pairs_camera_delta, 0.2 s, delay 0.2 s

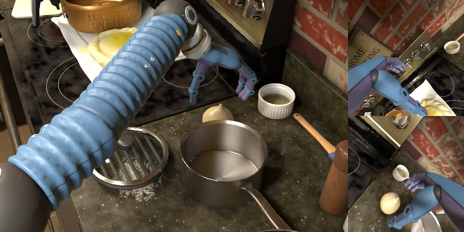R 98 -48 1078, 2 76 65, 97 -18 17, 98, tips 15 -15 141, 23 98 142, 6 98 142, -10 98 138. L -26 -385 1135, 2 76 65, -91 28 -30, 116, tips 15 27 139, 23 -111 142, 6 -111 142, -10 -112 137. Camera 1688, -2 -76 -65

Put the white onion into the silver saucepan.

R: position x=+1 y=+29 z=+25 grip=+1 thumb thumb_x=+0 thumb_y=+0 thumb_z=+0 index index_x=+0 index_y=-1 index_z=+0 middle middle_x=+0 middle_y=-1 middle_z=+0 ring ring_x=+0 ring_y=+0 ring_z=+0 | L: position x=+0 y=+1 z=-1 rotation rx=+0.0 ry=+0.1 rz=+0.0
